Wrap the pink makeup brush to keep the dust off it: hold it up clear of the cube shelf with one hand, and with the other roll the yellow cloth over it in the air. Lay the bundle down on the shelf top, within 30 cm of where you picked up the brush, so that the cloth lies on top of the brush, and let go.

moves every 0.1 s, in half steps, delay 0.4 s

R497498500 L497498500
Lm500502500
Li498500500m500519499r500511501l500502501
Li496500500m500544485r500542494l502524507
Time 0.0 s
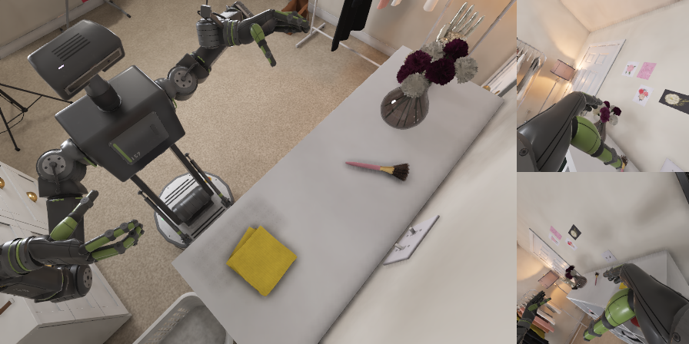C564 R425619286555518581583494445096t515488623i521606624m504606625r487607622l472604602e366688258 L514614393572517432433541439096t515512623i521394624m504394625r487393622l472396602e476655474

Li495500500m502555462r502563467l506554496
Lm502541456r503551448l507561468
Li498500500m502518469l505539455
Ll501511465
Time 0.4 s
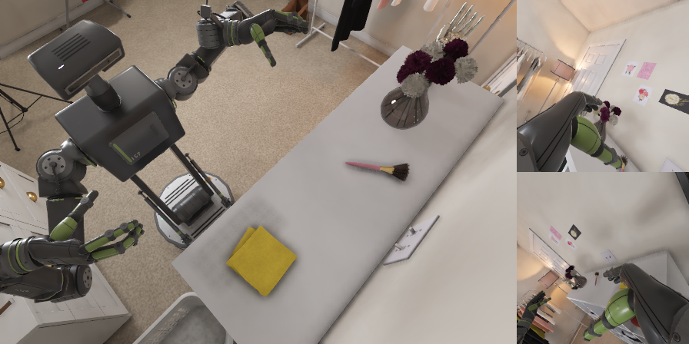C564 R425619286555518581583494445096t515488623i521606624m504606625r487607622l472604602e366688258 L514614393572517432433541439096t515512623i520394624m504406625r487400622l472398603e476655474

Lm500501494l500499484
Lm500500495r500500495l500499494
Ll501500497
Ri501500500r500489501l500498501
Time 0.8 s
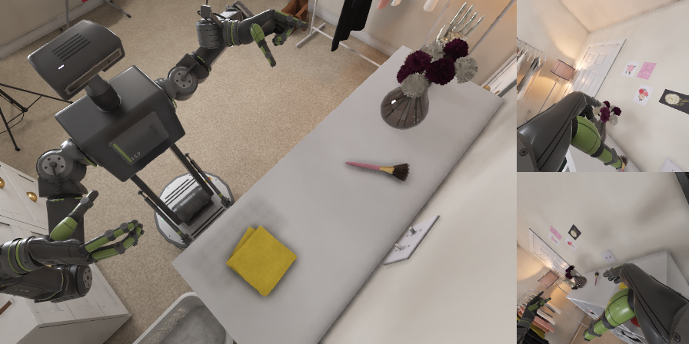C564 R425619286555518581583494445096t515488623i521606624m504606625r487607622l472604602e366688258 L514614393572517432433541439072t515512623i516395624m506456579r490460571l479462566e476655474

Ri502500500m501500500r500458494l502476507
Ri502500500m502500500r502437467l506446496
Rm502500500r503449447l507439468
Rr502476456l505461455
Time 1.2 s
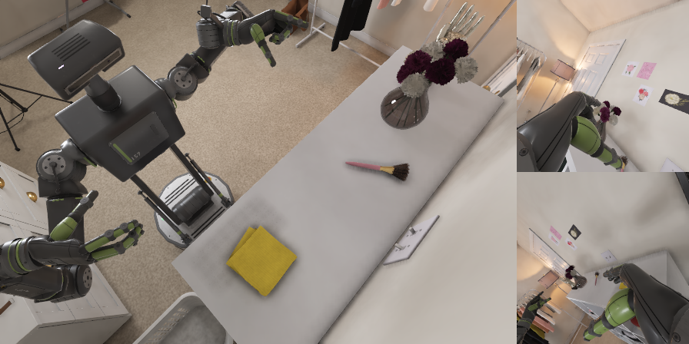C564 R425619286555518581583494445096t515488623i521606624m504606625r487604622l472604603e366688258 L514614393572517432433541439072t515512623i516395624m506456574r490460567l479461560e476655474

Rl501489465
Rr500500496l500501484
Rr500500498l500501494 Lt500499500i500501500
Rr500501496l501500497 L506504494501498504500t500488501i500511501
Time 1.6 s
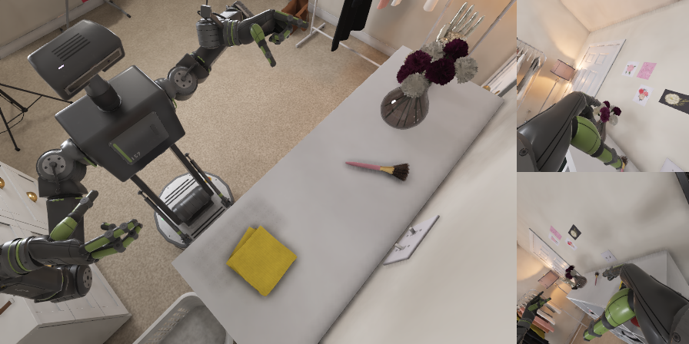C564 R425619286555518581583494445096t515488623i523606624m506606625r490540580l478541587e366688258 L514614393572517432433541439072t515512623i516395624m506456574r490460566l479461560e476655474

L519512482504496510500t500488501i500512501
Rr500500498 L534520464507494518500t500487499i500515495e462404493
Rr500500499 L547528448510490527500t500489493i500514487e462376476
L554536438511488531500t500487486i500514483e481376449
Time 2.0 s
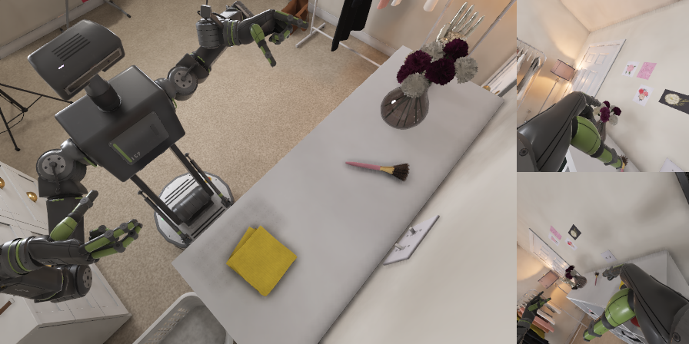C564 R426619286555518581583494445096t515488623i523606624m506606625r490539568l478539561e366688258 L514615392572518433432541439067t515509624i516398625m506456574r490460566l479461560e475653474

L559542434512488533500t501489485i501511488
L561544434512490533500t501490489i500503495
L563548435512490533500t500495495i500503499
L563548438512488533500t500497498i500501500
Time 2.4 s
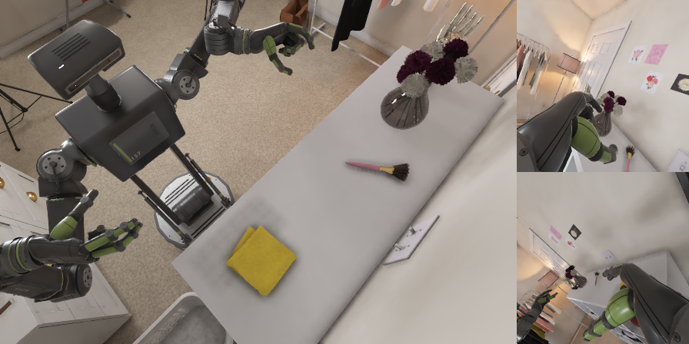C564 R425619286555518581583494445096t515488623i523606624m506606625r490540566l479539560e366688258 L524621382571535439430532436038t515491618i516420613m506456574r490460566l479461560e469630469

L563548438512488533500t500498499e546474401
L563550438511488531500t500496499i500503499m500500498r500499498l500500498e560500404
L563556441511488531500t500499500i500501500m501500500r500499500l500500499e563516404
L561558443510490530500m500500501e563530404
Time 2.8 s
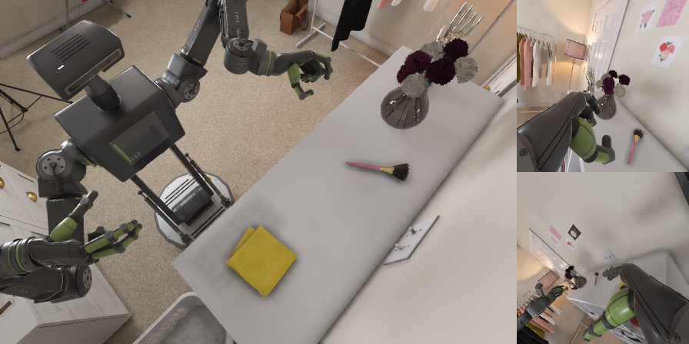C564 R426619286555518581583494445096t515488623i523606624m506606625r490540566l479539560e366688258 L538633368564558450429521433027t516482607i516425608m506456574r490460566l479461560e473613449

L560562444508490528500i500499500m500500501r500500501l500500501e560542407
L557566447510490527500i500499500e552548404
L554570450510492524500e540548404
L547570457507492518500e528542414
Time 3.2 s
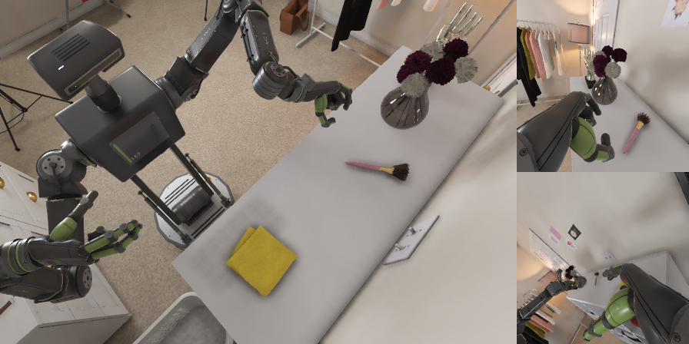C564 R425619286555518581583494445096t515488623i523606624m506606625r490540566l479539560e366688258 L550644356554574459431511429023t516480606i516427607m506456573r490460566l479461559e483614433

L538566465506494514500e519538428
L527558476503498509500e516534448
L514546486500498503500e513530470
L507528496500498500500e510524485
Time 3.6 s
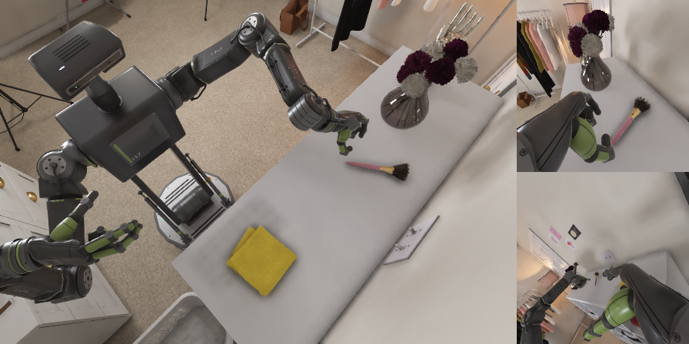C564 R426619286555518581583494445096t515488623i523606624m506606625r490540566l479539560e366688258 L564662343539587469435502424025t516480607i516426608m506456574r490460566l479461560e495626408

L503510500500500500500
hold
hold
hold
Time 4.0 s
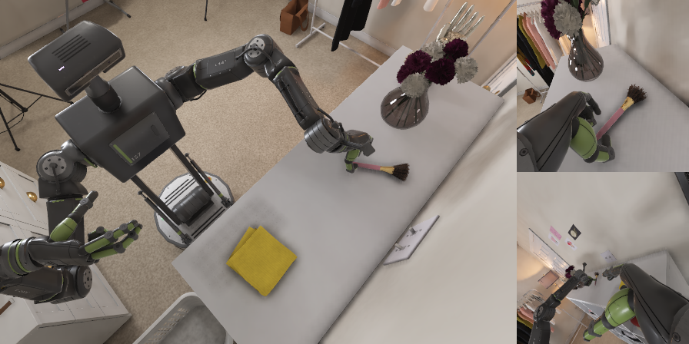C564 R425619286555518581583494445096t515488623i523606624m506606625r490540566l479539560e366688258 L568673338535589471437500423025t516480607i516426608m506456574r490460566l479461560e498632401

hold
hold
L496494504
hold
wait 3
